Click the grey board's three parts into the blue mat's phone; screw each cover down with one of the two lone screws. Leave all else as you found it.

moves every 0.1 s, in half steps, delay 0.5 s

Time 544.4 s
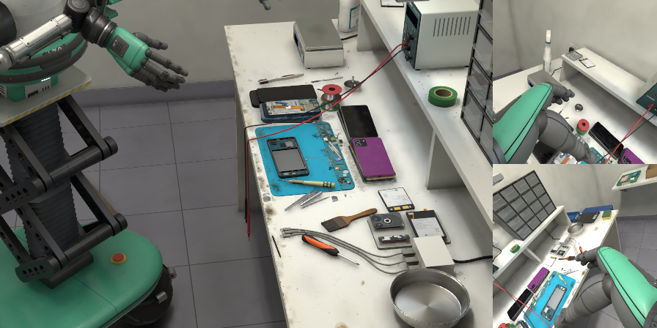C536 R460704629575552541541512409096t515488623i521606624m504606625r487607622l472604602e361684567 L518704710565567464457493410096t515512623i521394624m504394625r487393622l472396602e439668780

hold
R498492500 L498494502e496488500
R498478502e500500502 L498478502e492466500
R498460502498500498500e500496506 L498460502e492448500
R498450502e498486508 L498448502498500498500e494442500
R498448502e494476510 L498448500e498444502
R498456500e492472510 L498454500500500500500e502448500
R500460500e492472508 L500460500e504452500
R502462498e494472508 L502462498e504454500
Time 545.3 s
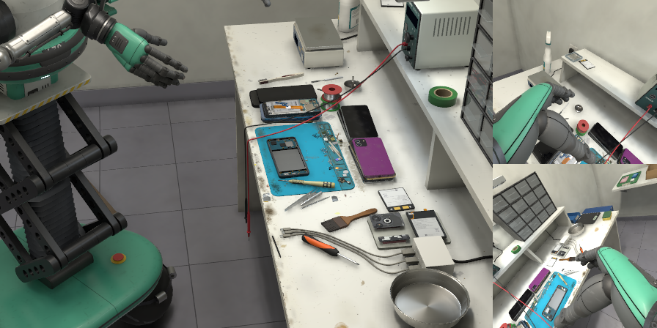C536 R460699629575552540541511409096t515488623i521606624m504606625r487607622l472604602e361683567 L518700710565567464457493410096t515512623i521394624m504394625r487393622l472396602e438662780

R502464498e494474508 L502464498e506458500
R500466498e494476508 L500464500e506458500
R500470500502500502500e494478508 L500470500e506454498
Re496490506 L502484498502500502500e506462496
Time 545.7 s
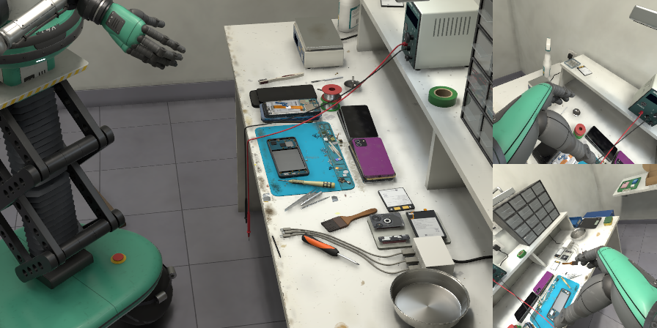C536 R459689629575552540541511409096t515488623i521606624m504606625r487607622l472604602e359677569 L517689710566566464457493410096t515512623i521394624m504394625r487393622l472396602e438651780

R502500498 L502498498
hold
hold
hold
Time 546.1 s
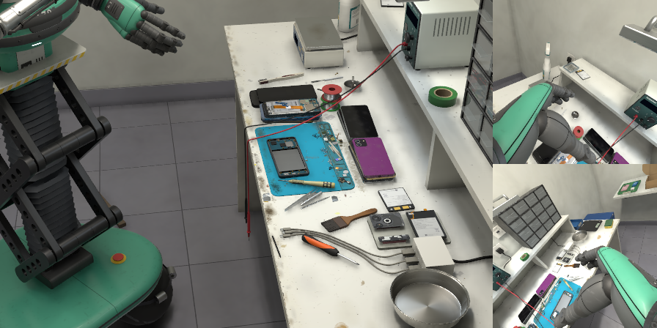C536 R460681629575552540541511409096t515488623i521606624m504606625r487607622l472604602e358672571 L518681710566566464457493410096t515512623i521394624m504394625r487393622l472396602e439641780

R498496504502500500500 L496500500498500500500
R495498514516496501500 L486512489492502508500
R493504526534494504500 L477530475483502519500
R488506537552490508500 L464548458474504533500
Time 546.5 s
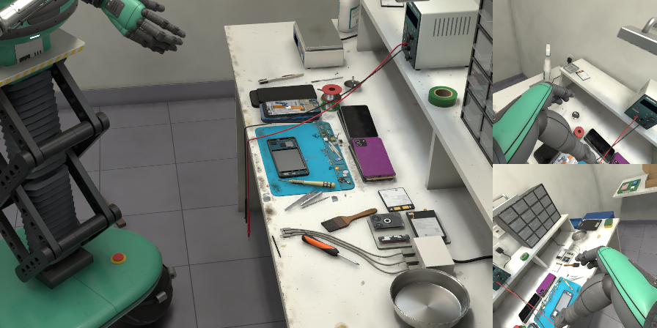C536 R460682629575553541541512409096t515488623i521606624m504606625r487607622l472604602e358672571 L518682709565567464457493410096t515512623i521394624m504394625r487393622l472396602e440639779

R486508547566486511500 L454560446468504543500
R484504551578484512500 L445566437462504550500
R484496551584486512500 L437566431455502554500
R482484547588490512500 L429558425453498556500
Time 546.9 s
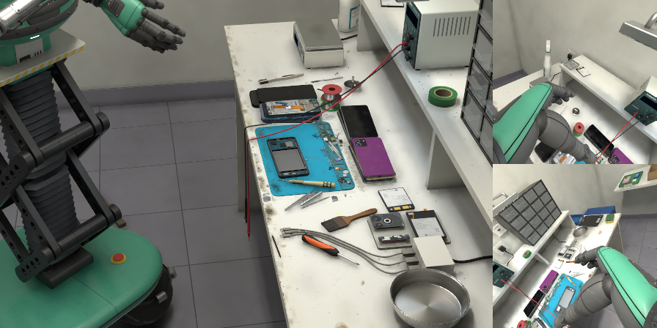C536 R459681632573548548542524413096t515488623i521606624m504606625r487607622l472604602e357674571 L515685707560569459457485411096t515512623i521394624m504394625r487393622l472396602e441641780

R480474541588492512500 L424548422453494558500
R481464527588494512500 L422534420451488560500
R483458513587496514500 L424520420449484562500
R486454497587500514500 L432504421449478564500
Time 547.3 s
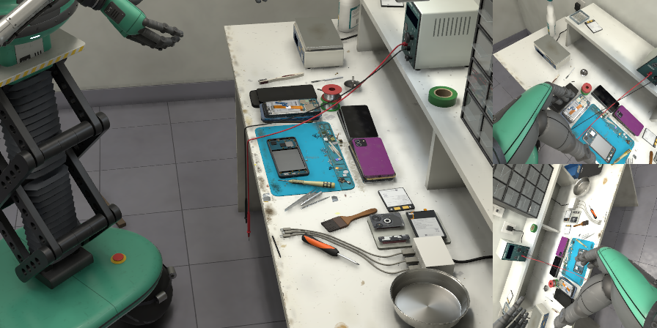C536 R456681644564519574546568443096t515488623i521606624m504606625r487607622l472604602e353684571 L503699693534571438468447421096t515512623i521394624m504394625r487393622l472396602e446649780

R489450485587502514500 L441492425451474564500
R491450472587502514500 L453482430453470564500
R494454460585504514500 L463474436457466562500
R496458446585506516500 L477470443461462562500
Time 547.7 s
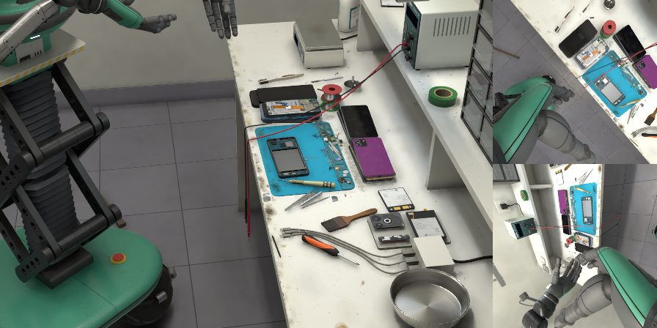C536 R452672650562475575538592499096t515488623i521606624m504606625r487607622l472604602e348696573 L485706675512555417504416446096t515512623i521394624m504394625r487393622l472396602e450657779

R497462436587508516500 L490470448463460564500
R500472424587510516500 L504472454467456565500
R502482416585510516500 L516476463473454565500
R500492406585512516500 L525482471477452565500
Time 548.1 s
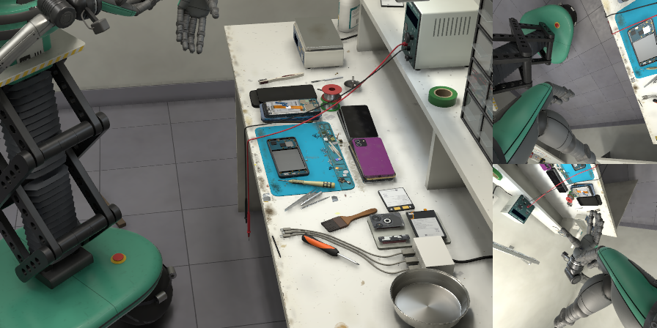C536 R450661643568442545529578556096t515488623i521606624m504606625r487607622l472604602e342707577 L474702659513529405553417482096t515512623i521394624m504394625r487393622l472396602e453661778

R501502402585514516500 L533490476479452565500
R497516398585516514500 L537500484483452565500
R493528390585518516500 L541510490489452566500
R489546389583520516500 L540522498493450566500
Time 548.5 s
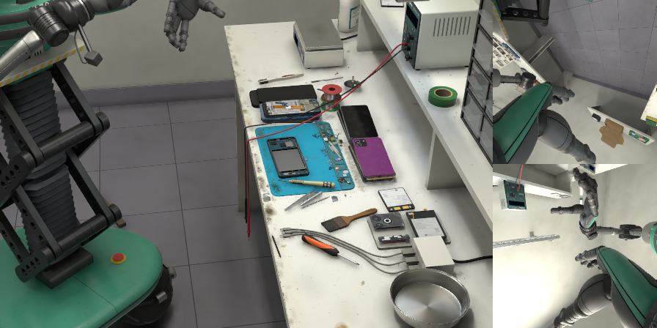C536 R450654625578437499527532591096t515488623i521606624m504606625r487607622l472604602e335713580 L475695649533518407585452521096t515512623i521394624m504394625r487393622l472396602e454664777

R487554397579520516500 L538530502495452564500
R486554419567518513500 L528530505500462554500
R487548439552514510500 L518530507502472544500
R486544449544512510500 L514530509504476540500
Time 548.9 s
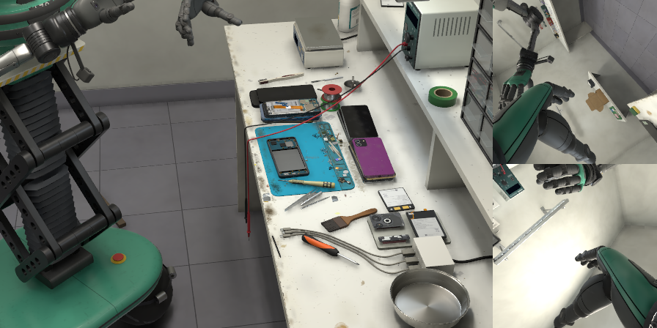C536 R450658601582462457536476590096t515488623i521606624m504606625r487607622l472604602e324702574 L484696646553530421583500556096t515512623i521394624m504394625r487393622l472396602e455665776

R483554445549516512500e478486499 L511538513504472544500
R475572437561520515500e474484501 L507556518505464556500
R465590434569524515500e470486505 L499568522509460566500
R457598440569526517500 L491568524515464573500
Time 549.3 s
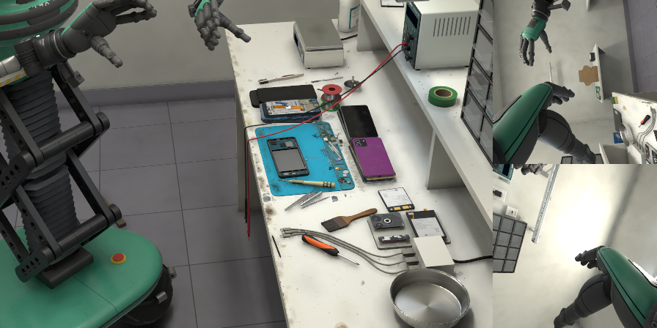C536 R447671582577498436551441563096t515488623i521606624m504606625r487607622l472604602e317700574 L490703647557553437557530577096t515512623i521394624m504394625r487393622l472396602e457664775

R452602450567528519500 L485564521515468569500
R446606461565528519500 L481556519513472559500
R439606473565528519500 L483544517512480545500
R435604481565532523500 L487530513509486530500
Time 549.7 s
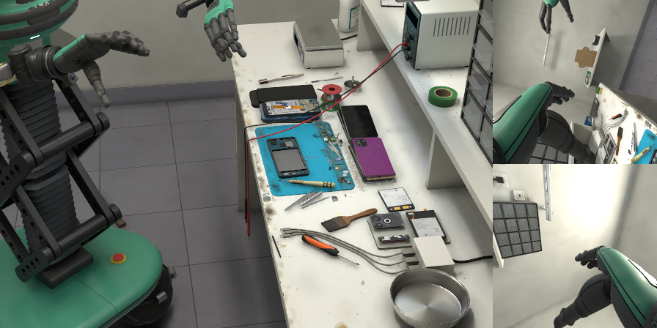C536 R441688569566535434564427526096t515488623i521606624m504606625r487607622l472604602e311697575 L492716652544577453520542588096t515512623i521394624m504394625r487393622l472396602e458656771

R439596487561532523500 L492518510503492518500
R446582494551526520500
R456562498539520516500 L500502502500500502500
R470542499526514511500
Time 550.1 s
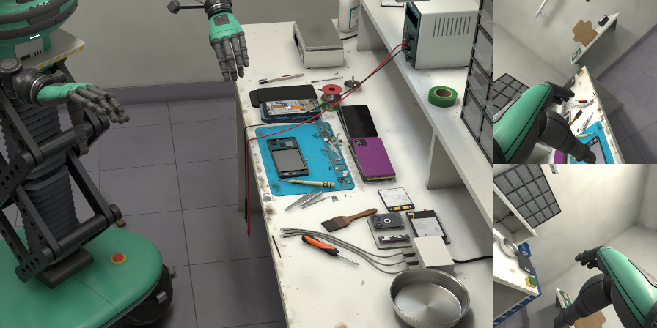C536 R429712561546573449573436476096t515488623i521606624m504606625r487607622l472604602e304694576 L487728656513594468484534593096t515512623i521394624m504394625r487393622l472396602e461646764

R484524499516508507500
R492510500
hold
hold
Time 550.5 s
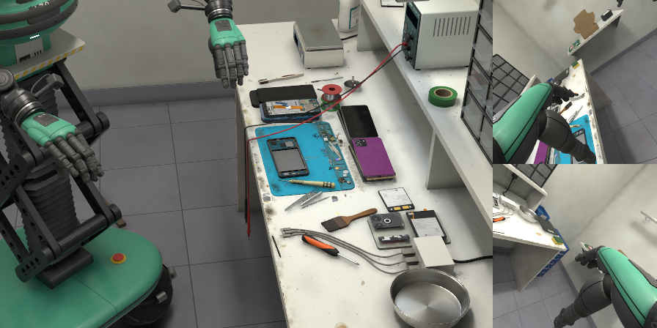C536 R416731560526593474572463442096t515488623i521606624m504606625r487607622l472604602e300692577 L486731658506595470478531593096t515512623i521394624m504394625r487393622l472396602e462646763

hold
hold
hold
B502499503
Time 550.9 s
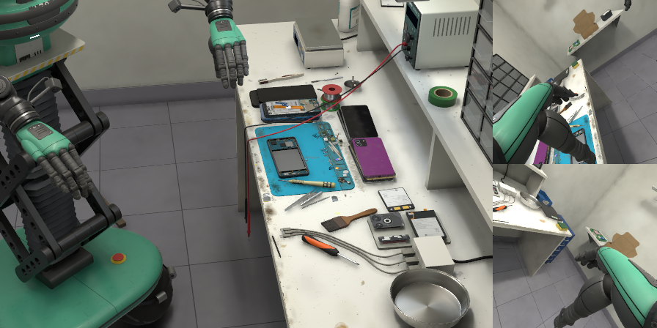C536 R414735560523595480571470437096t515488623i521606624m504606625r487607622l472604602e299691577 L486731658506595470478531593096t515512623i521394624m504394625r487393622l472396602e462646762

B506498508
B511496513
B515494519
B520492525
B524490531
B528489535
B531488540
